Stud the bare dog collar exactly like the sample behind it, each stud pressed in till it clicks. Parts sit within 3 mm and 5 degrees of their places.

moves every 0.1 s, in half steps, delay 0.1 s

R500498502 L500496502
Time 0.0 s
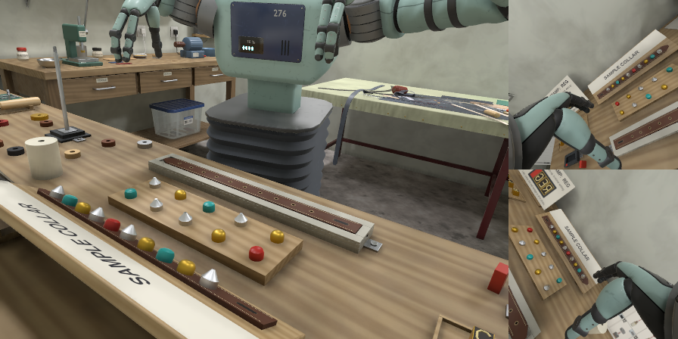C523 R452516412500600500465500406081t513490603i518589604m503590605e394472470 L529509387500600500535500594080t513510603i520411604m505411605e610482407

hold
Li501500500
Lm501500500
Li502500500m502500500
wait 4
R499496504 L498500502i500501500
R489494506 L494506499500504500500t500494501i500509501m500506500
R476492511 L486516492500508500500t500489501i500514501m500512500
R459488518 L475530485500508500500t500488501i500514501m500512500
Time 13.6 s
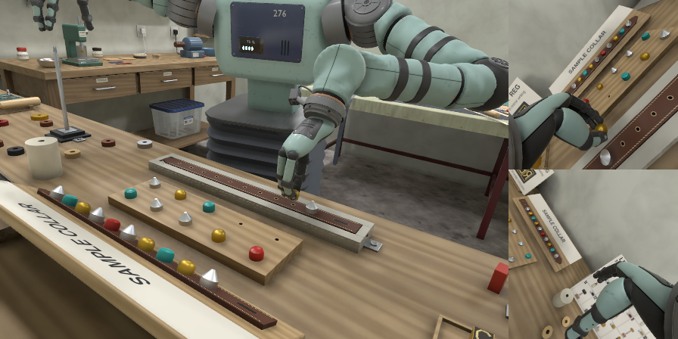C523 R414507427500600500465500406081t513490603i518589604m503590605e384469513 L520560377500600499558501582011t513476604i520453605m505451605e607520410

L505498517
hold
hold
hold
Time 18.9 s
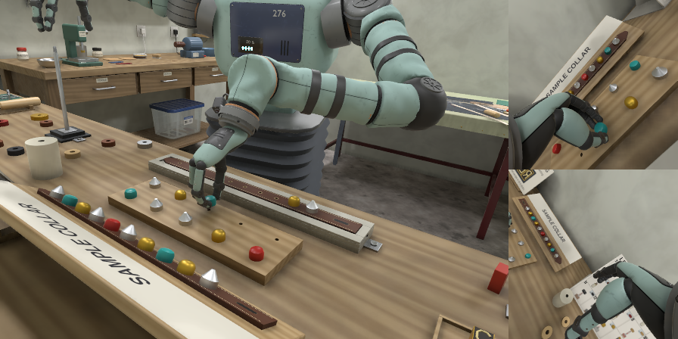C523 R414507427500600500465500406081t513490603i518589604m503590605e384469513 L487563375500600500558500582014t513477605i520450606m505451606e575528401

L571470529t501489497i499504498
L591490537t501489497i499505498m500506497e589486517
L595500537t500488497i499506498m500507497e592486525
L586502534t500487496i499507498e583486527
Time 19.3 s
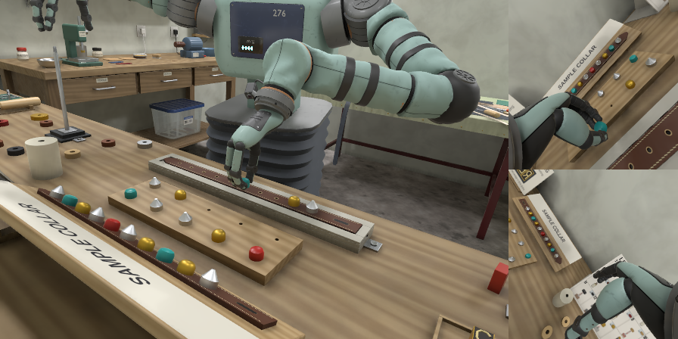C523 R414507427500600500465500406081t513490603i518589604m503590605e384469513 L504560381500600499558501581013t513476605i520449605m505451606e593525405

L562502527t500486496
L538502515m499507497
L518500507
Lt501486496
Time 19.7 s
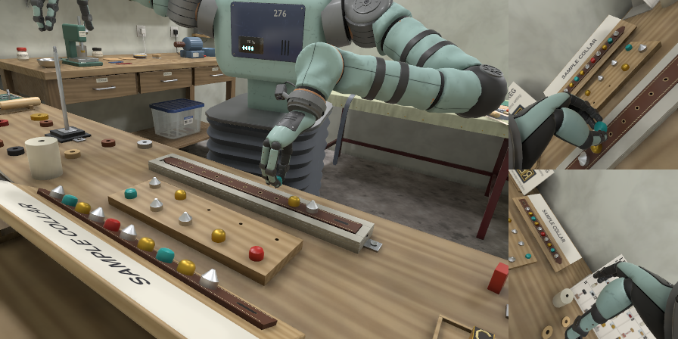C523 R414507427500600500465500406081t513490603i518589604m503590605e384469513 L514560385500600500558500581012t513475605i521450605m505451606e602523408

hold
hold
L502510502
L502522500
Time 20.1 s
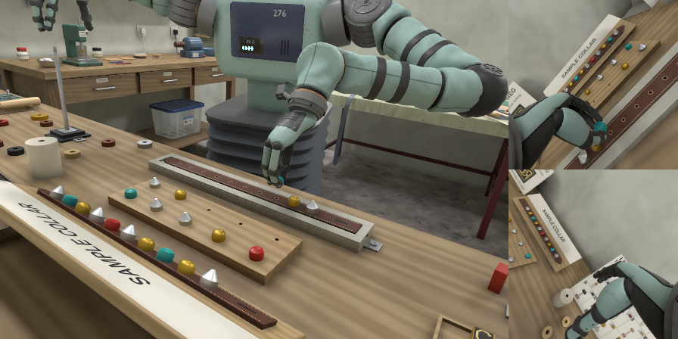C523 R414507427500600500465500406081t513490603i518589604m503590605e384469513 L514562385500600500558500581012t513475605i521450605m505451606e602523408

L502522500
L502516502
L502510502
L500506502
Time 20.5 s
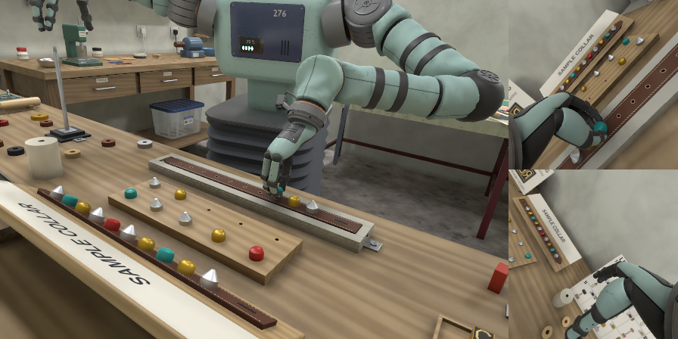C523 R414507427500600500465500406081t513490603i518589604m503590605e384469513 L514566385500600500558500581012t513475605i521450605m505451606e602526410

L500502502
hold
hold
L502498502t501490497i499505498m500506497
L502500502t500496499i500502499m500502499
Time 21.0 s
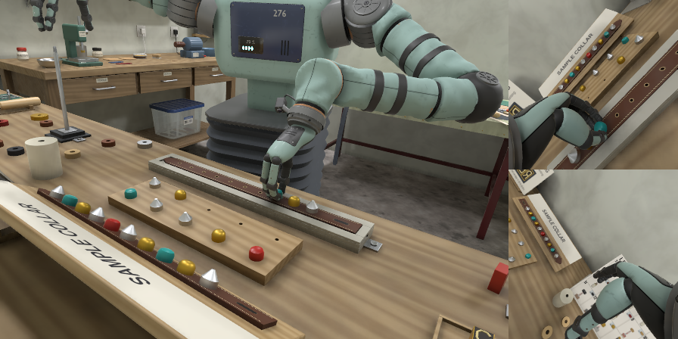C523 R414507427500600500465500406081t513490603i518589604m503590605e384469513 L514567385500600500558500581012t513475605i521450605m505451606e602526410

Lt500501500i500499500m500499500
L500500502t500501500i500499500m500498500
Lt500502500i500498500m500498500
Lt500502500i500497500m500498500
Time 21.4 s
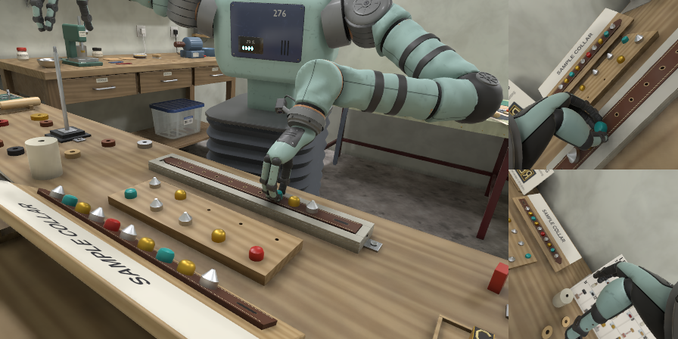C523 R414507427500600500465500406081t513490603i518589604m503590605e384469513 L514567385500600500558500581016t513477605i521448605m505449606e602526410

Lt500505500i500494500m500493500
L502496502t500509500i500489500m500487500
L502488502t500507500
L500478500i499494500
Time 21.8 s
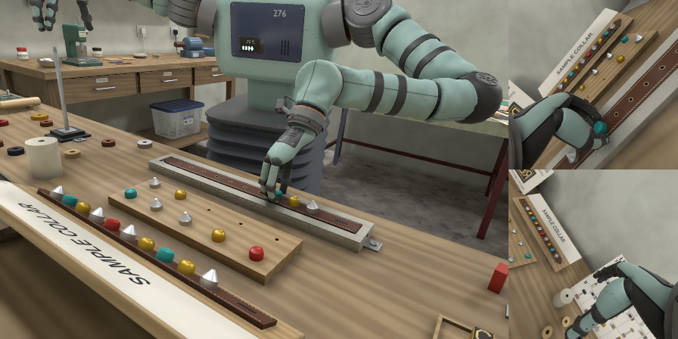C523 R414507427500600500465500406081t513490603i518589604m503590605e384469513 L514567385500600500558500581031t513484605i521440605m505440606e602526410

L491466487
L481464473
L464476450
L448492431
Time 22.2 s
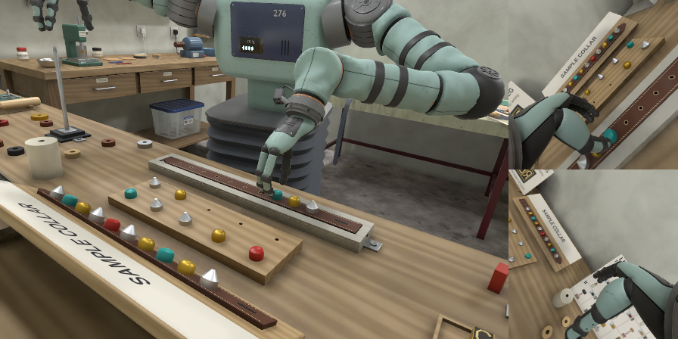C523 R414507427500600500465500406081t513490603i518589604m503590605e384469513 L511561380500600500558500581037t513486605i520436605m505436606e597523406

L442500422
L442500422
L447498429
L456498439
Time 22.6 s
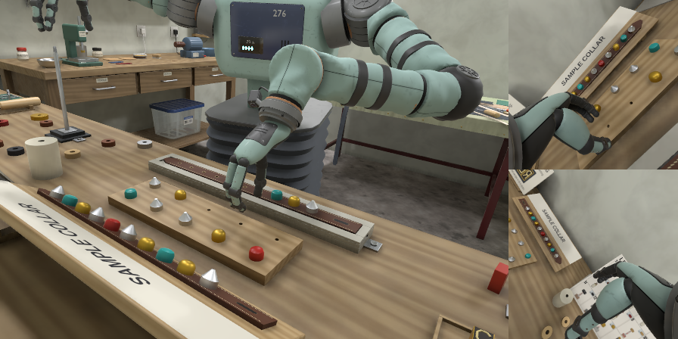C523 R414507427500600500465500406081t513490603i518589604m503590605e384469513 L498561363501600501558499581038t513486605i520436605m505436606e582523400

L469498457
L481498475
L492498489
L499496496
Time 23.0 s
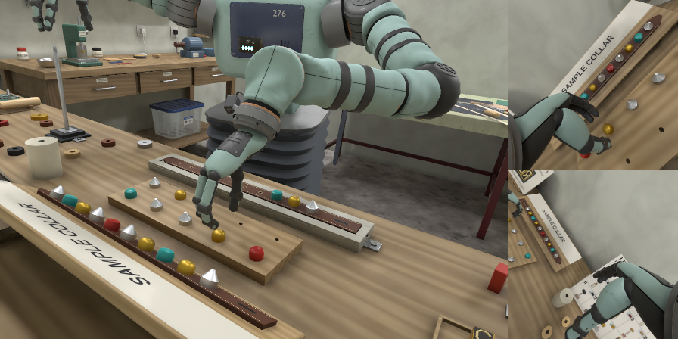C523 R414507427500600500465500406081t513490603i518589604m503590605e384469513 L492561355500600501558499581038t513486605i520436605m505436606e575523399

hold
hold
L502514500t500496499i500502500m501503499
L500530498t500493499i500504500m501506499
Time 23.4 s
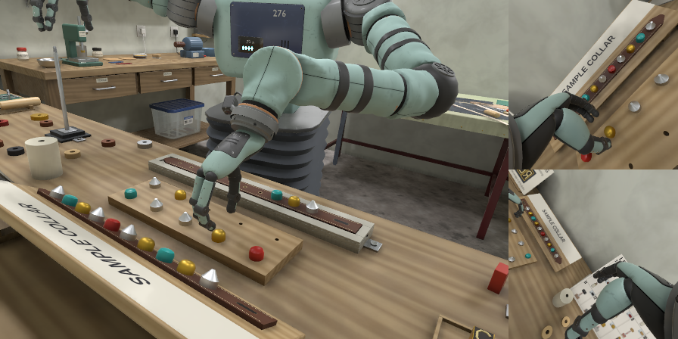C523 R414507427500600500465500406081t513490603i518589604m503590605e384469513 L491563354500600500558500581036t513486605i520437605m505436605e575523399

L500532498t500494500i500504500m500505500
L502526500i500504500m500504500
L502514502t500497500i500504500m500504500
L502504502t500496500i500504500m500505500
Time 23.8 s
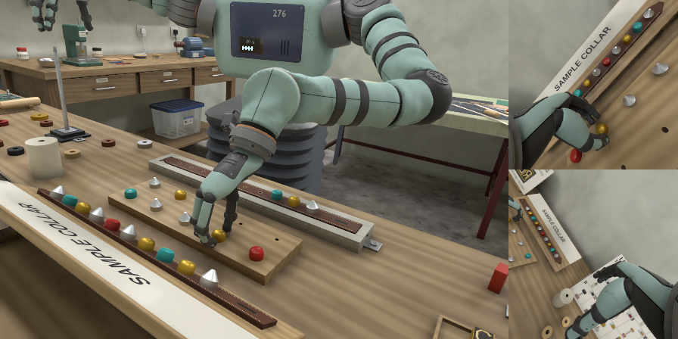C523 R414507427500600500465500406081t513490603i518589604m503590605e384469513 L491569354500600500558500581025t513480605i520442605m505442605e574526401

L502500502t500496500i500504500m500505500
Lt500496500i500504500m500505500
Lt500495500i500504500m500505500
Lt500495500i500504500m500505500
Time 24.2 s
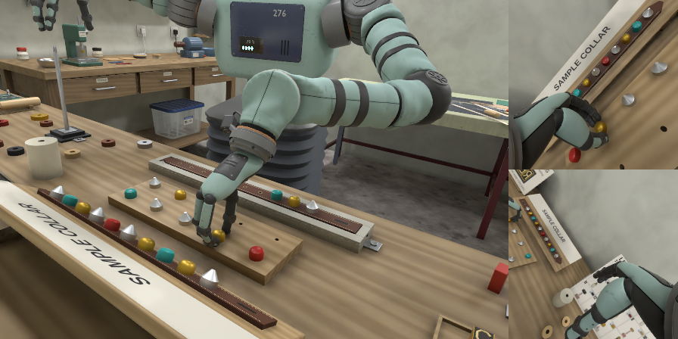C523 R414507427500600500465500406081t513490603i518589604m503590605e384469513 L491569354500600500558500581017t513478605i520447605m505448605e574526401

Lt500494500i500504500m500505500
L502498502t500498499i500505500m500500499
L502486502t500494498i500501499m500501499
L503470504t500489497i499502499m500504498
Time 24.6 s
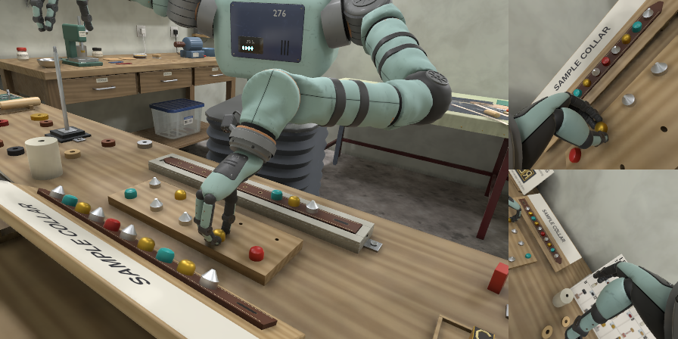C523 R414507427500600500465500406081t513490603i518589604m503590605e384469513 L491568354500600500558500581015t513477605i520449606m505450605e574526400

L507454517t501485496i499504498m500506498
L517450535i499506498m499507497
L528468562
L537490584
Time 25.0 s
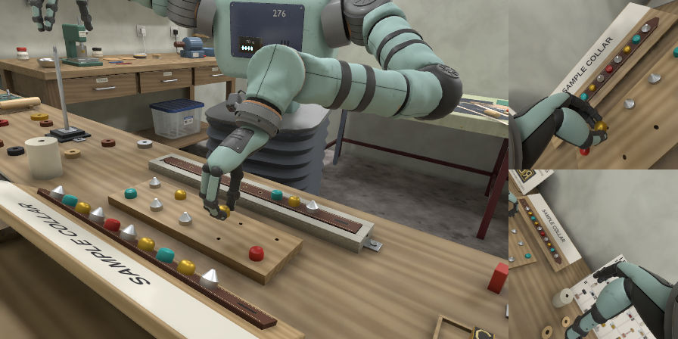C523 R414507427500600500465500406081t513490603i518589604m503590605e384469513 L494560361500600500558500581013t513475605i520448605m505450605e580523400

L543500596
L543502597
L538502590
L534502579
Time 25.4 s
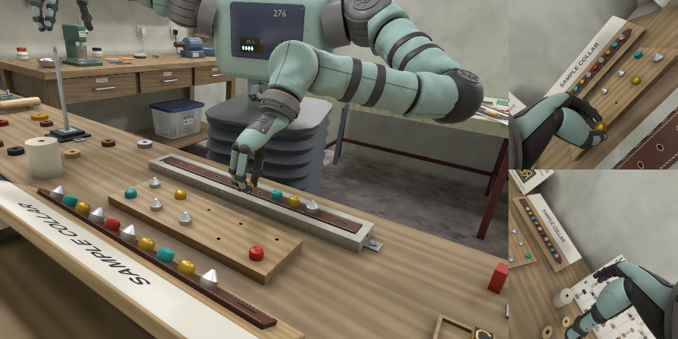C523 R414507427500600500465500406081t513490603i518589604m503590605e384469513 L503560381500600499558501581012t513475605i520448605m505450605e591526404

L525500556
L515500536
L510500518
hold
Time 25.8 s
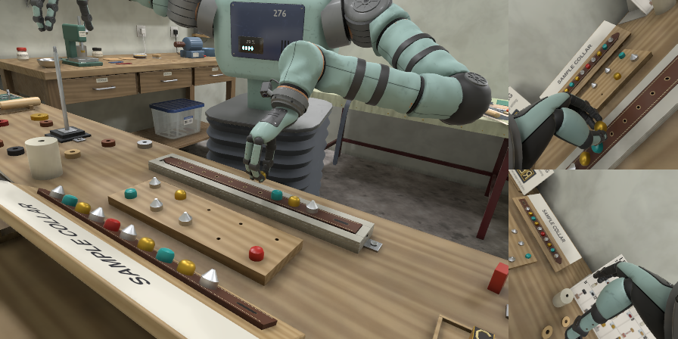C523 R414507427500600500465500406081t513490603i518589604m503590605e384469513 L507560390500600500558500581012t513475605i520448605m505450605e595526406

hold
hold
L500510502
L502522502
L502520502
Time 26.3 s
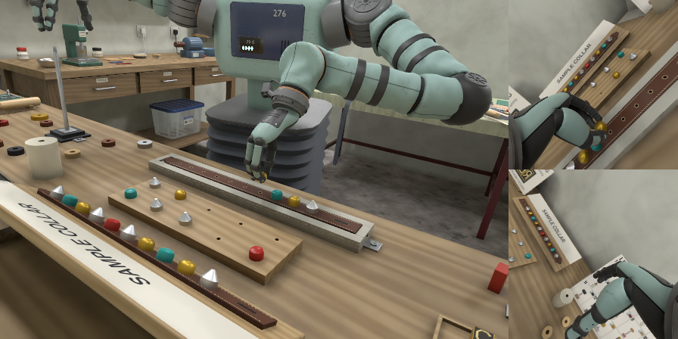C523 R414507427500600500465500406081t513490603i518589604m503590605e384469513 L507562390500600500558500581012t513475605i520448605m505450605e595528407

L502514502
L502510502
L500508502
hold
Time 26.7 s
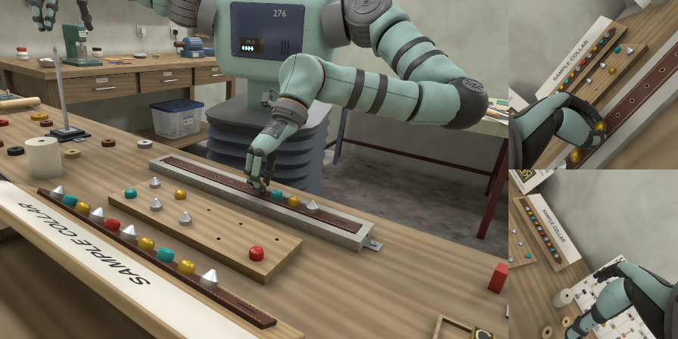C523 R414507427500600500465500406081t513490603i518589604m503590605e384469513 L507566390500600500558500581012t513475605i520448605m505450605e595530408

hold
hold
L502498502t500494498i499503499m500503499
L502500502t500501500i500501500m500501500
Li500499500m500499500
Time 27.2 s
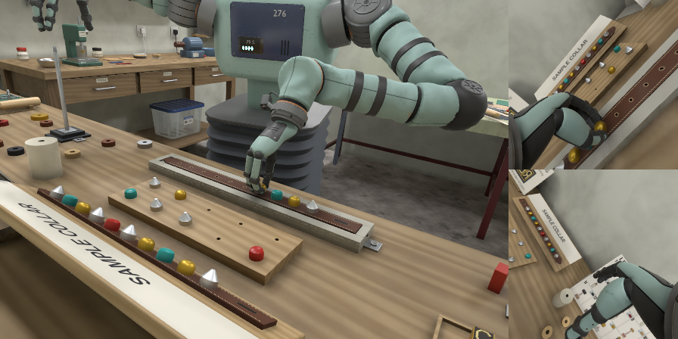C523 R414507427500600500465500406081t513490603i518589604m503590605e384469513 L507567390500600500558500581013t513475605i520448605m505450605e595530408

Lt500501500i500498500m500498500
L502498502t500502500i500498500m500498500
Lt500503500i500497500m500497500
Lt500508500i500492500m500490500
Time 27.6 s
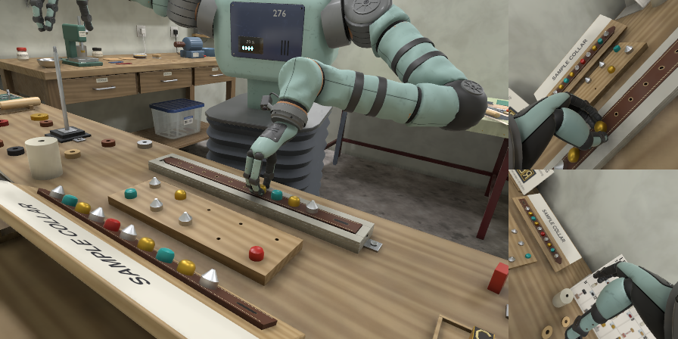C523 R414507427500600500465500406081t513490603i518589604m503590605e384469513 L507567390500600500558500581018t513477605i520446605m505448605e596530408

L500496502t500508500i500491500m500489500
L500488502
L498478500i500496500e496484489
L488468490m501498500
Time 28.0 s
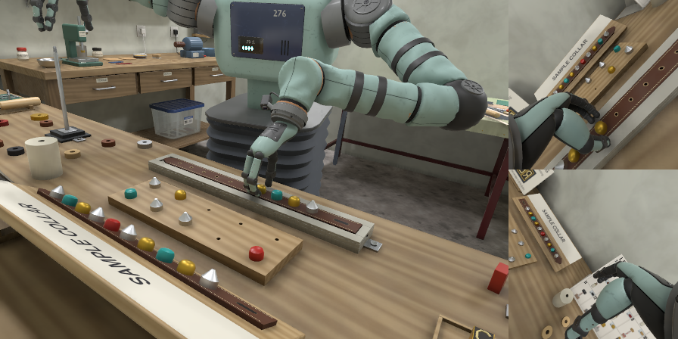C523 R414507427500600500465500406081t513490603i518589604m503590605e384469513 L507566390500600500558500581035t513485605i520437605m505437605e595528407

L475464474
L453476456
L434490442
L426498433
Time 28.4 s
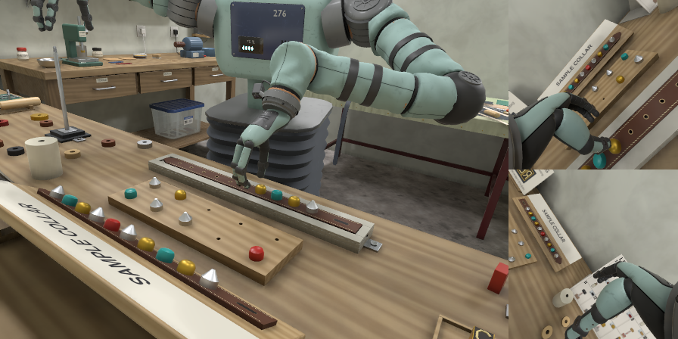C523 R414507427500600500465500406081t513490603i518589604m503590605e384469513 L499561383500600500558499581037t513486605i520436605m506436605e585526402

L426500433
L431500440
L443498448
L460498463
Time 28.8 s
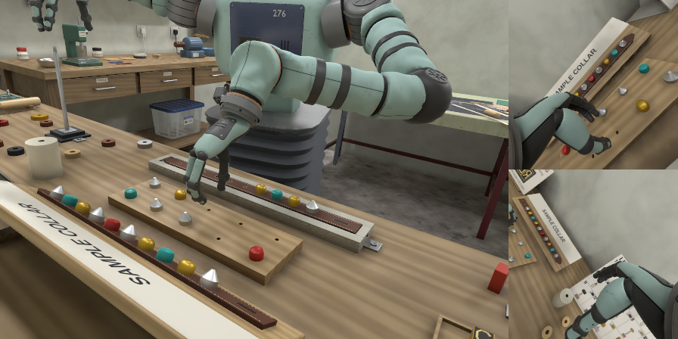C523 R414507427500600500465500406081t513490603i518589604m503590605e384469513 L483561369501600501558499581037t513486605i520436605m506436605e569525399

L475498478
L490498490
hold
L502498502
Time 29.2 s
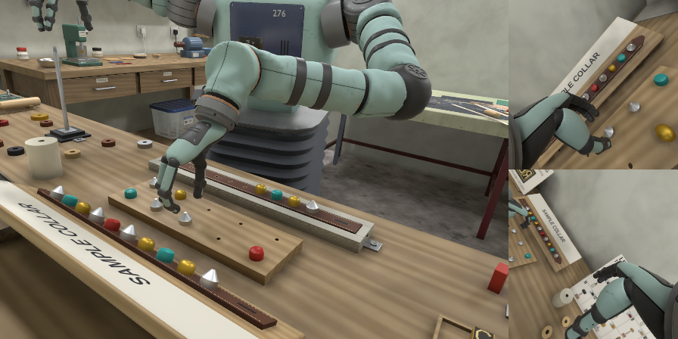C523 R414507427500600500465500406081t513490603i518589604m503590605e384469513 L478561364500600500558500581037t513486605i520436605m506436605e565524399

hold
L502500502t500496500i500503500m500503500
L502514500t500494500i500505500m500505500
L502528500t500494500i500505500m500505500
L502530502t500495500i500505500m500505500
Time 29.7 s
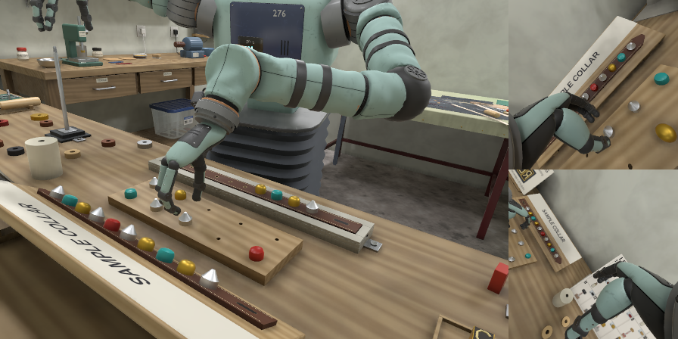C523 R414507427500600500465500406081t513490603i518589604m503590605e384469513 L478564364500600500558500581030t513482605i520439605m506439605e564526400

L502524502t500495500i500505500m500505500
L502514502t500495500i500505500m500505500
L502504502t500495500i500506500m500506500
L502500500t500495500i500506500m500506500
